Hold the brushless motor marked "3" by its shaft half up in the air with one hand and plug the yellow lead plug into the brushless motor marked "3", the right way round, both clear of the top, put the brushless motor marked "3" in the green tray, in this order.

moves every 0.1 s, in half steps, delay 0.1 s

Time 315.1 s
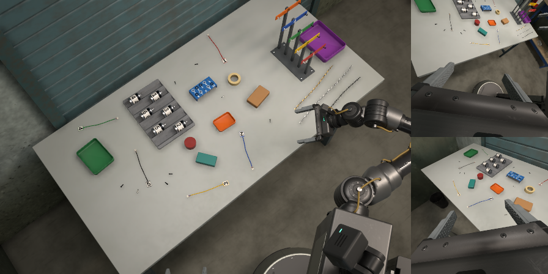C566 R570890428418557507499488599110e685854398 L469871295511568573598483501110e476846188

hold
B500500495
B500500483
B500500466
R504500502 L502500503 B500500450
B500500438
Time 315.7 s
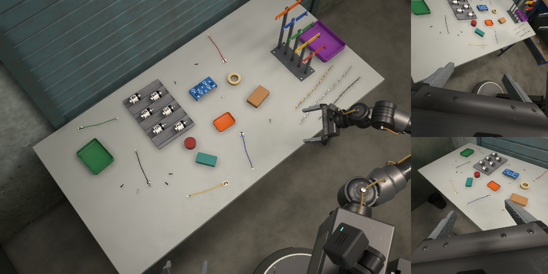C566 R583890430419557513508488599110e694854390 L470871305517568572598483493110e468846199

L501500504 B500500430
R503500500 B500500427
L500500500 B500500428
B500500436
B500500447
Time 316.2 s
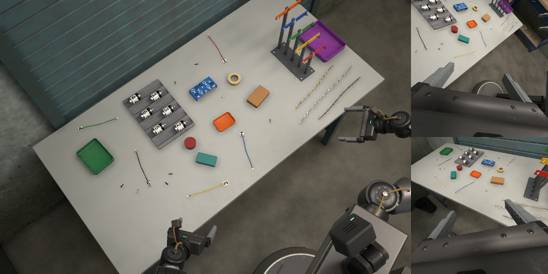C566 R620890430425557533532488594110e718854363 L480871337534568565593483469110e452846234

B500500461
R497500500 B500500478
R494500499 L498500497 B502500493
L496500495 B510500502
B521500506
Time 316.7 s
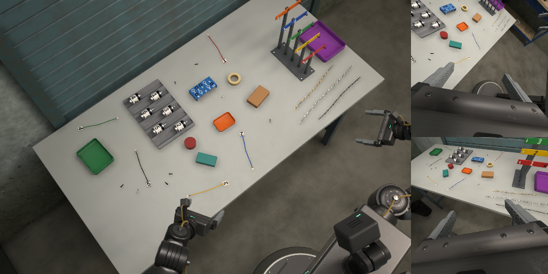C566 R631890428427557539539488591110e724854354 L484871346539568562591483462110e448846246

B533500508
B543500510
R494502505 B552501511
B560501513
B565501513
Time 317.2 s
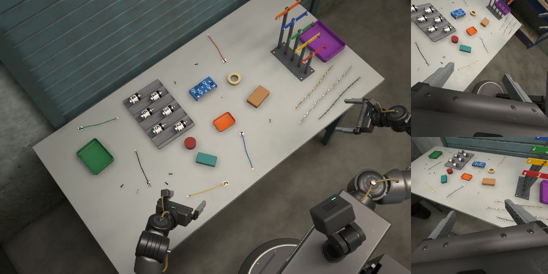C566 R610890442426557536536488593110e708854370 L467871355537568563592483465110e436846253

B569501513
B571501514
B571501514
B569501514
B563501513
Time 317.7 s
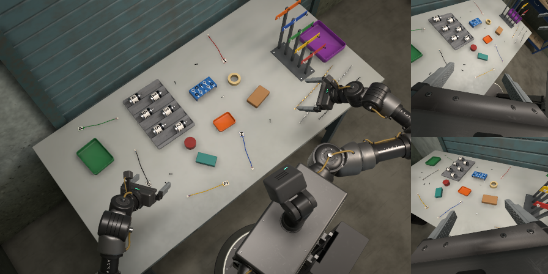C566 R571891468424557532531488594110e671854403 L432871373534568565594482470110e406846270

B557501511
B548500509
B539500508
B530500506
B518500505
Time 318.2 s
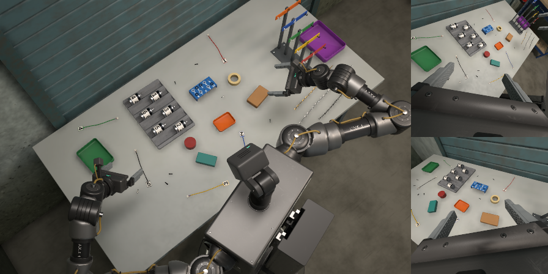C566 R549891481424557530528488595110e651854418 L413871383532568566595482473110e390846278

hold
hold
hold
hold
hold
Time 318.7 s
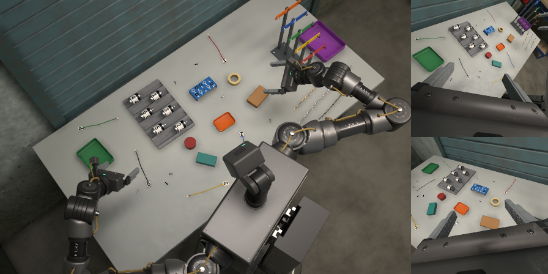C566 R546890482423557529527488595110e647854422 L411871383531568567595483473110e387846279

R458518502499490498495 L521530501493512508493
R422532501498480497490 L549556497488522517485
R397544502496474495500 L566574499485530522500
R395546506496472495494 L565576502485532522486
R396546503498472494500 L563576499485532522500
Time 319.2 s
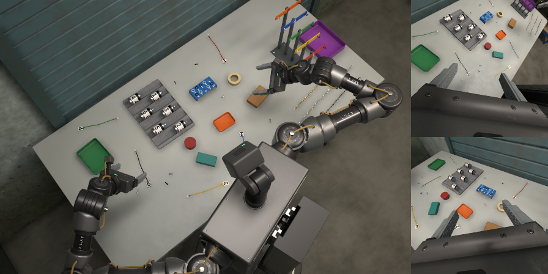C566 R529898483421560516512489599096e639855442 L421883383532577555591491459088e387847287

R396542501498474494495 L562574494486530521492
R396542498496474495500 L563572493486530521500e504486563
R396544501496474495495 L562574494483532521493e507476571
R397544502498474497500 L562572497483532524500e510474581
R398544504499474496495 L562572497485530522492e514482586
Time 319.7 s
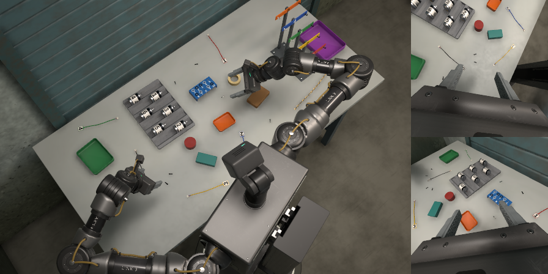C566 R504908483422563497490492599086e618854470 L436901382529589536578500437073e387845303

R397542502499472496500 L563572496485530522500e519488595
R399542501496472495495 L560572496485530522493e527486601
R399542501496474495500 L560572496485532522500e534494608
R397544502496474495496 L562572497485532522492e542496612
R397544502498474494500 L562572497483530521500e552494614
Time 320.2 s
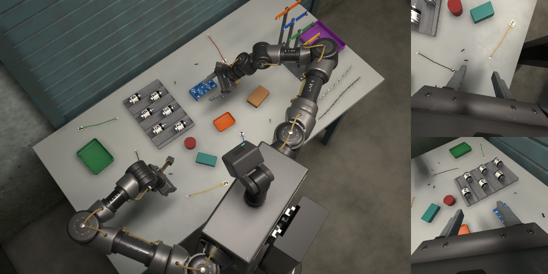C566 R479919484428566478467495594072e589855487 L451919382519597518558504419050e394843328

R400542503498474494495 L559570497485530522493e565486617
R403542500498476497500 L553570496486528521500e564500607
R406544498498476497495 L549572497489526519495e566522596
R411546497498478497500 L544574498490522516500e564532584
R411546497499478496500e374516502 L539574497488520514500e570522582
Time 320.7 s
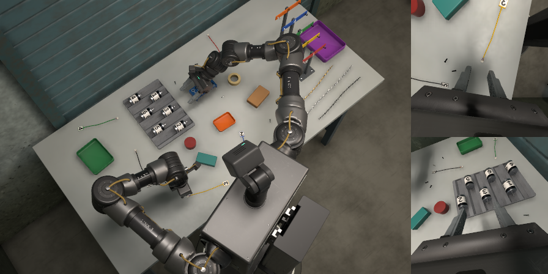C566 R456930483437568462448499585062e558859493 L463936381505600504538502408038e410845353

R424548491500484497500e394518495 L527574499493514511500e554528559
R440546486500490497500e419520490 L514568499497508505500e531540536
R467536488e455518492 L506548498
R484516492500500500500 L502524499500502500500
hold
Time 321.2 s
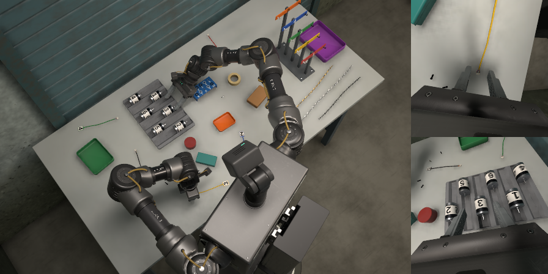C566 R443939481441569457441500581062e540863492 L467950381500600500532500405038e417852361

R502500499
hold
hold
hold
R492518493500500500495 L498510497500498500492
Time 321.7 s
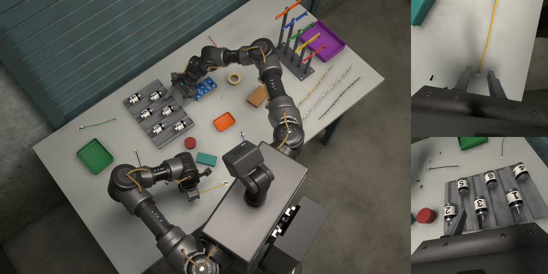C566 R443939481441568457441500581062e540863492 L467950381500600500531500405038e417852362

R486536488500500500491 L496522495500498500486
R486546488 L495528497500498500500
R488540494500500500494 L494524499501498502496
R495534497 L497518500
R499530498 L502512499
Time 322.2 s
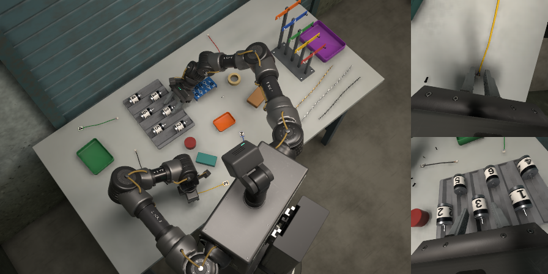C566 R441948479441568457441501581051e536869490 L466955381500600500533500406020e417856361

R502520499501500502500 L500508500500500500500
R500510500 L500504500
hold
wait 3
R500500500500500500460 L501504502500500500480
R500500500500500500460
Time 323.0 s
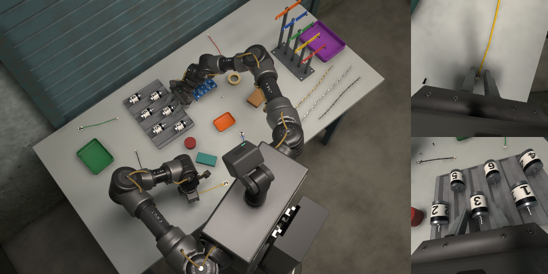C566 R441951479441568457441500581051e535870490 L466956381500600500533500406020e417857361

R500500500500500500460
L498502501500500500506
R500500500500500500464 L500500500
hold
hold
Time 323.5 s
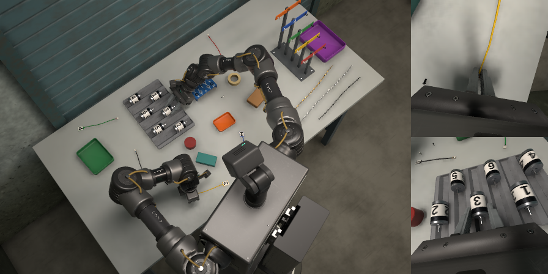C566 R441951479441568457441500581035e536870490 L466956381500600500533499406014e417857361

hold
L500500500500500500486
hold
hold
hold
hold
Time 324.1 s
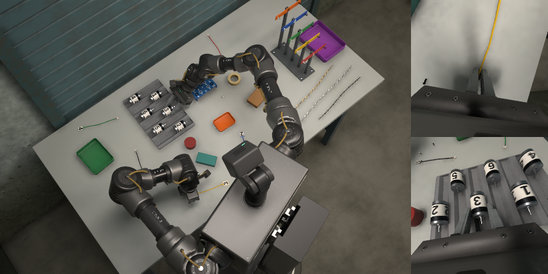C566 R441951479441568457441500581035e535870490 L466956381500600500533500406007e417857361

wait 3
R500478500 L497456500502496499500
R499456498 L491412502503490500500
R495440497501500502500 L479384506506478498500
R493444491504498502500 L469390506508464497500
R483452485507496502500 L456400509511450494500
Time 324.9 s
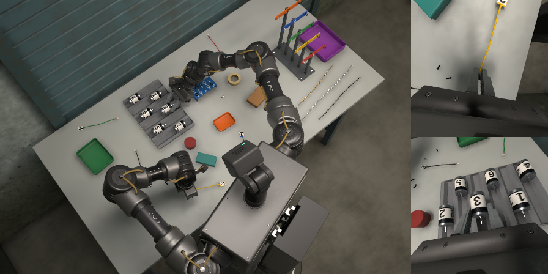C566 R440942479441569458441499581035e537865491 L463938382501600503545503411007e413842356

R473460478508494504500 L449410513512444493500
R470464475508492504500 L444422516513438490500
R472464474508494504500 L441432516513434490500
R472464474509494505500 L441448516514430489500e463468430
R472466474511494504500 L438460516514430489500
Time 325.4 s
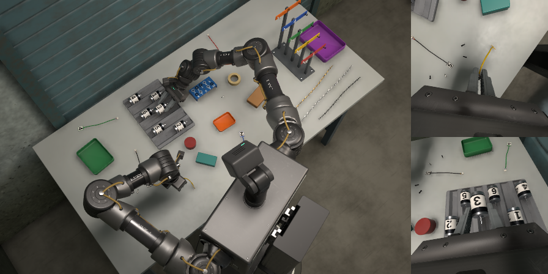C566 R434933473441570460437491577035e534860491 L450919385503599515584505446007e403830339

R469468471511492504500 L438472516516430488500
R465470469511492504500 L437480517516432488500
R463474466512492506500 L437488517514430486500
R459472464515492506500 L437492517513432484500
R460474465515492506500 L437496514515432483500
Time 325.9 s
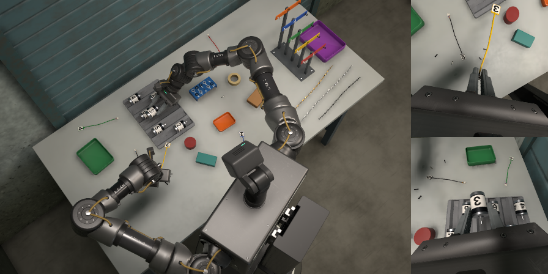C566 R425926466441572463433481571035e527856489 L435915389502596528600498501007e395831325

R459474464515490506500 L437498514515432483500
R460476465515490506500 L437498514516432482500
R460476463512492506500 L438498516516434482500e482516455
R460476465512492506500 L438498516518434481500
R460474465513492507500 L437498514517434479500
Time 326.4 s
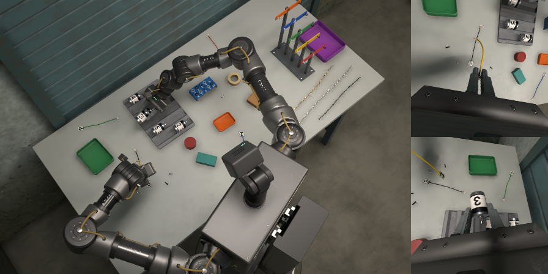C566 R416921457440573467429470563035e518852486 L419914393497591540583480552007e391836314

R459474464515490506500 L437498514518432478500
R459476464515492506500 L437498514518434478500
R459474464514492504500 L436498515520434477500
R461476464514492504500e457472475 L437498514520436477500
R461474464515490506500 L437496514520436477500
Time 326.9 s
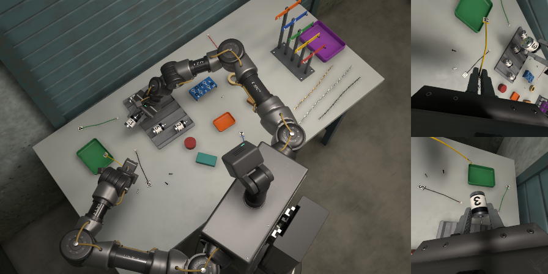C566 R406915449439574471426460554035e508847481 L404914396489586550537457582007e388843306

R460474465515490506500 L436496512519438475500
R460474465513492507500 L436498512521438475500
R459474464512492506500 L436498515523438474500e496520482
R460476463514492504500 L436496512523438474500
R459474464515492506500 L436492512525438473500
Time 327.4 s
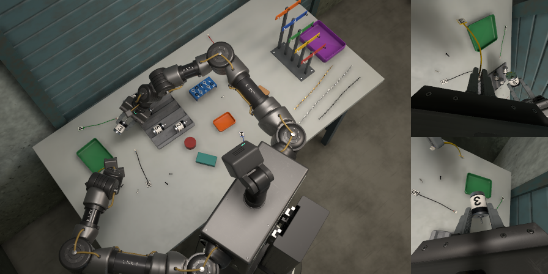C566 R397910441438574475424451544035e500843475 L390913400480580556488441580007e387848303

R460474465515492506500 L437492511526438475500
R461474464513490507500 L437488514527438473500
R460476465515490506500 L444486516526444475500
R460476465515492506500 L451482518523450477500
R460474465515492506500 L466480524519458482500
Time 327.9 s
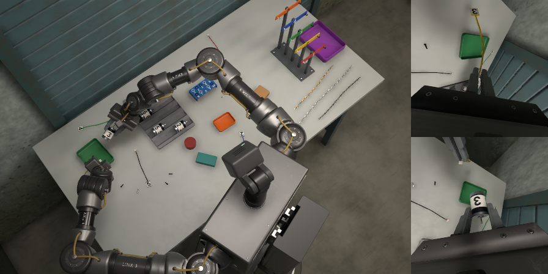C566 R387904433436574479424443531035e490838467 L375911403468574559441436549007e387853301

R464476467512492506500 L478478527516464485500
R477484477508494504500 L493478533511474489500
R490492490 L503478536509482493500
L514480537505490496500e507484541
L518484529
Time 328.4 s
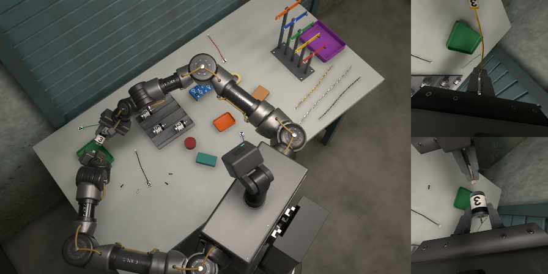C566 R381901427435574482424439524035e484835459 L372906410462571559425439525007e388854307

L514490517
hold
hold
L500500500
hold
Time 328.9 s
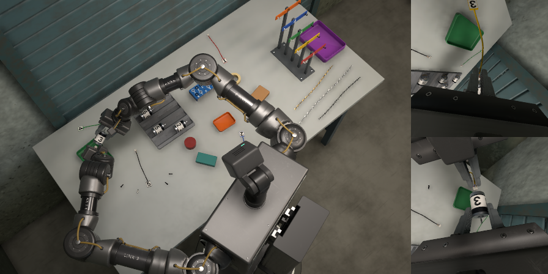C566 R381900427435574482425439524035e484835459 L374905413461571558424439524007e389851312

hold
hold
hold
hold
hold
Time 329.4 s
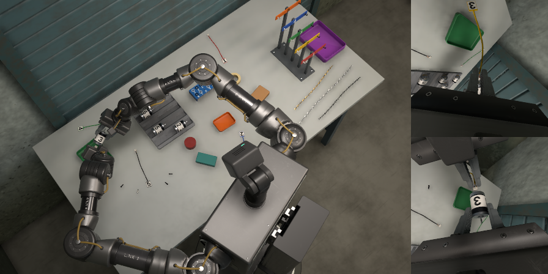C566 R381901427435574482425439524035e484835459 L374905413461571558424439524007e389851312

hold
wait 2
L503496500497494505500
L504494502492488509500
L507494505
L505496506
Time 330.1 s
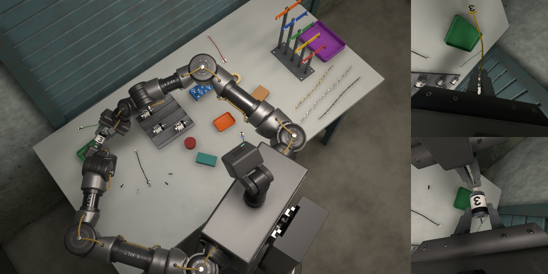C566 R381901427435574482424439524035e484835459 L374904414456572554426437523007e390849317

L504498505
L502496503
L504496505
L505496506
L507496505500500500500
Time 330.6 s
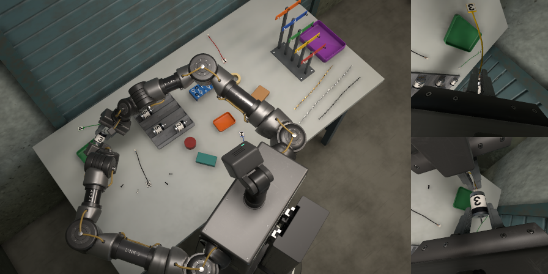C566 R381900427435574482425439524035e484835459 L375904415455572553426437522007e390849318

hold
hold
hold
hold
hold
L506496508
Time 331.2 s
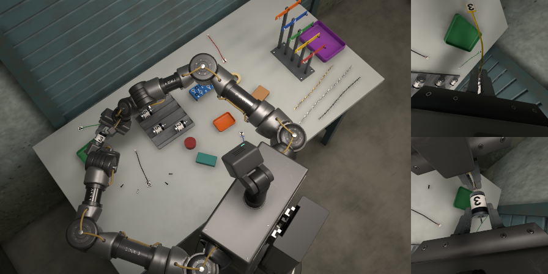C566 R381900427435574482424439524035e484835459 L375904415455572553425437522007e390849319

L510494513
L511494517
L514492517
R498500491 L514492517
L514490517
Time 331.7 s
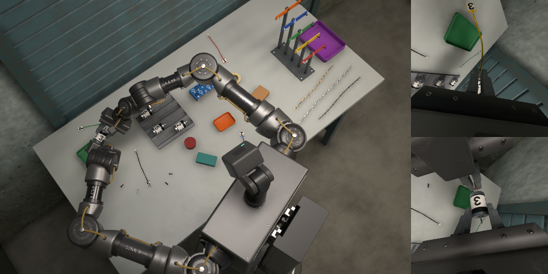C566 R381900429435574483424439524035e485835460 L375903416454573552426437522007e391848322

L514492517
L514492517
hold
hold
hold
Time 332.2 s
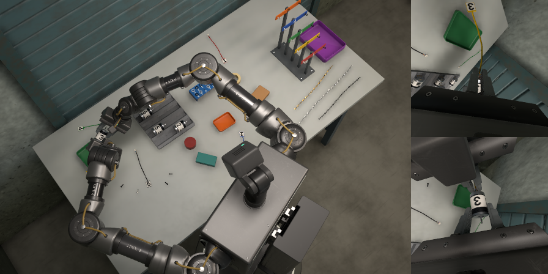C566 R381900429435574484425439524035e485835460 L376903418454573551425437522007e392848323

hold
hold
hold
L508496504
L503498495
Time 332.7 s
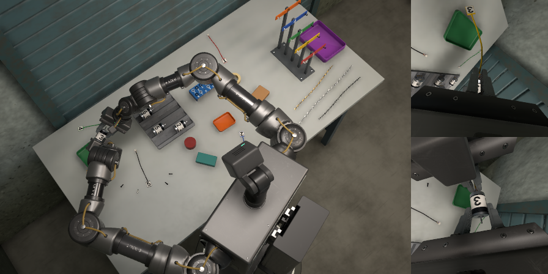C566 R381900429435574484425439524035e485835460 L376903418454573551425437522007e392848323

L500500490
L497500490
L495502491
L498502494
hold
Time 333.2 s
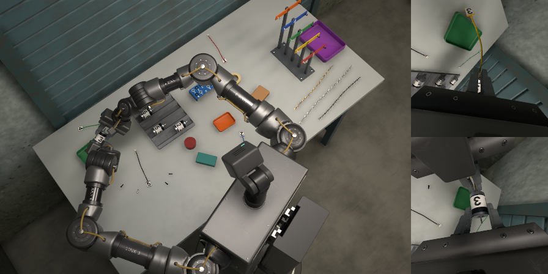C566 R381900427435574482425439524035e484835459 L375903416456572553425437522007e390849319

hold
hold
hold
L500500500498500501527
L501498502498500501531
hold
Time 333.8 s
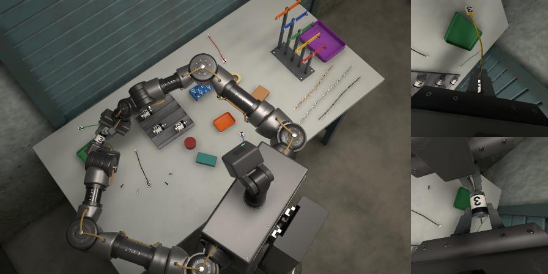C566 R381901427435574482425439524035e484835459 L375903416455572553426437523007e391849319

hold
hold
hold
hold
L500498497
L501494482
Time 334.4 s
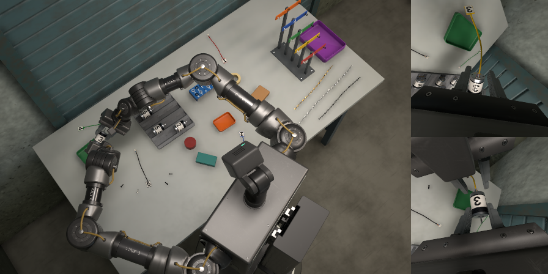C566 R381901427435574482425439524035e484835459 L375903416455572553426437523038e391849319

L500486462500500500503
L503470426
L506458404e483470417
L505466422e488474433
Le496482470
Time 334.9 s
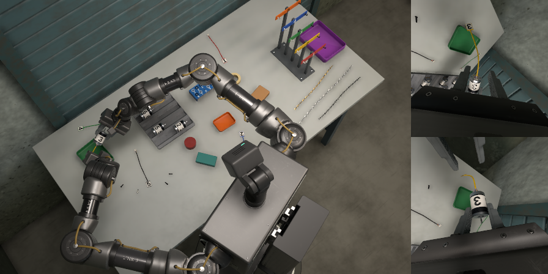C566 R381900427435574482425439524035e484835459 L376896400455572553426437523041e388844305

L501500494
hold
hold
hold
hold
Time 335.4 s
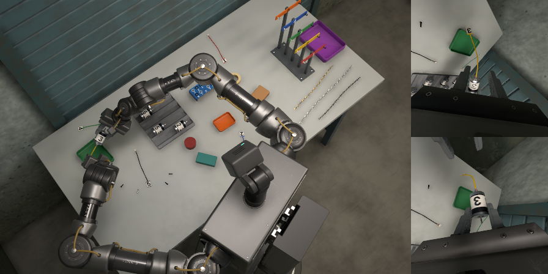C566 R381901427435574482425439524035e484835459 L376896399455572553426437523041e388844305

hold
hold
R492504499486522501500 L510478474505506493500
R482508494472544504500 L521454445509512488500
R479512489465556504500 L526436423510518484500
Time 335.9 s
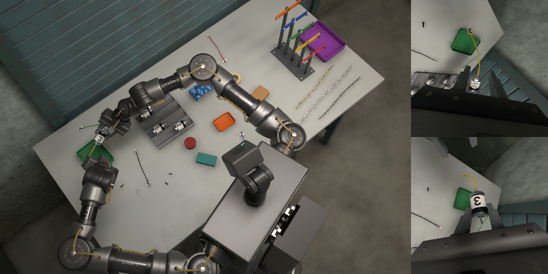C566 R380901427433572483427440533035e484836459 L377894397458572555425438524041e387844303

R479512486465556504500 L528436422510520484500
R480516491465558504500 L529438426512520483500
R481522495462558504500 L528442432510518484500
R481526495462558504500 L518460455507512489500
R481528495464558506500
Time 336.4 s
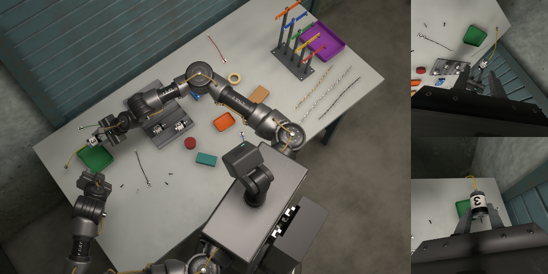C566 R375905425426567497456456578035e480846457 L383880379476571566421446530041e388841277

R481530492465558504500
R481534495465558504500 L501500502
R482538494464558503500
R483542491464558506500
R483542491464558506500
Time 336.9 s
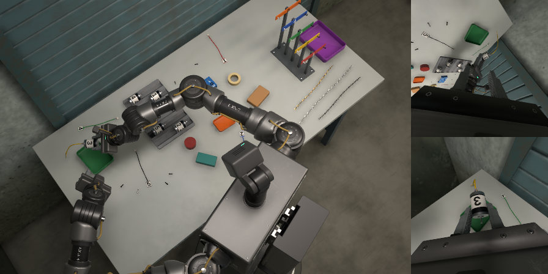C566 R369915423427566515506486599035e473859446 L384879378478571567421446530041e389841273

R484542492467554503500
R491528495477536503500
hold
hold
hold
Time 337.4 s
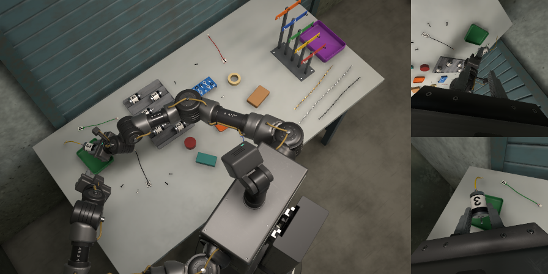C566 R367921422430568522532502595035e470866439 L384879378478571567421446530041e389841273

hold
hold
hold
R500496500
hold
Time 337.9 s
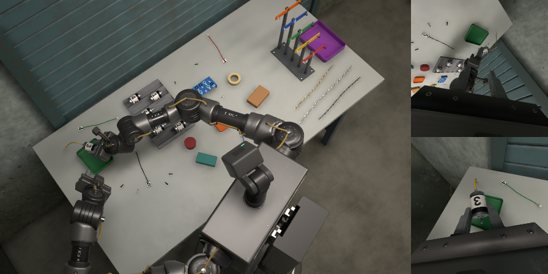C566 R367921422430568522531502595035e470866439 L384879378478571567421446530041e389841273

hold
hold
hold
hold
hold
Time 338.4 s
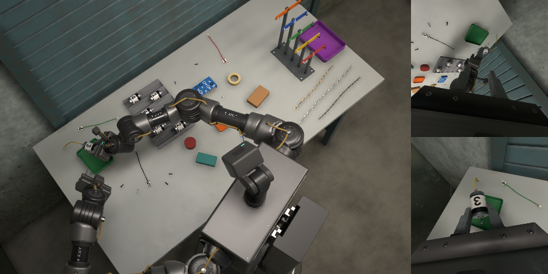C566 R367920422430568522531502595035e470865439 L384879378478571567421446530041e389841273

hold
hold
hold
hold
R495534504
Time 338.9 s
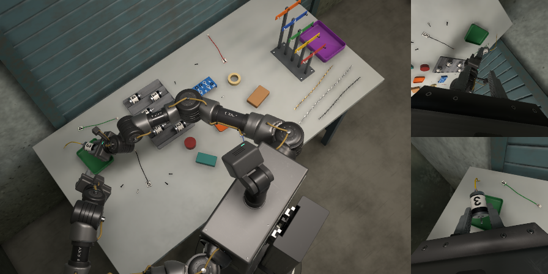C566 R367920422430568522531502595035e470865439 L384879378478571567421446530041e389841273

R489570506
R486594508
R486588508
R492582506
R497572505
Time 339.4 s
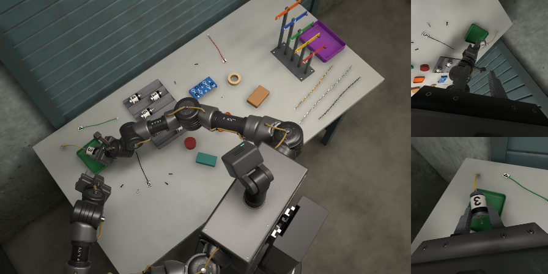C566 R364937423430568522531501595035e470873435 L384879378478571567421446530041e389841273

R500558503
R500548500
R500536500
R502526499
R502512499
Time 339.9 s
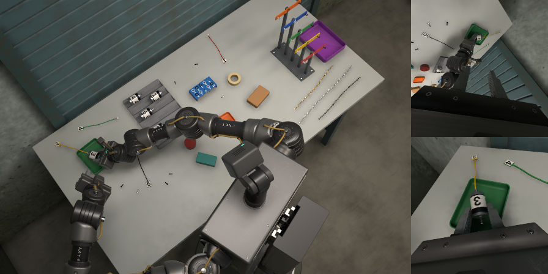C566 R364950424430568522531502595035e470882429 L384879378478571567421446530041e389841273

R503506500502500499500
hold
hold
hold
R500500500500500500500
hold
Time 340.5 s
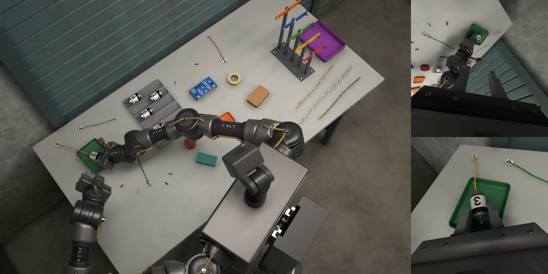C566 R364950424430568523531501595035e470882428 L384879378478571567421446530041e389841273

hold
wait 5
R500500500500500500519
hold
hold
hold
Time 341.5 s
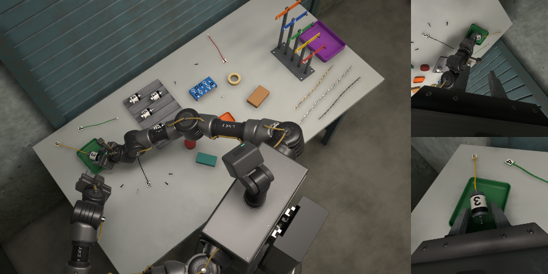C566 R364950424430568522531501595054e470882428 L384879378478571567421446530041e389841273

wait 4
R503494500
R507472499
R515446496500500500508
R524424491
R534418488500500500516
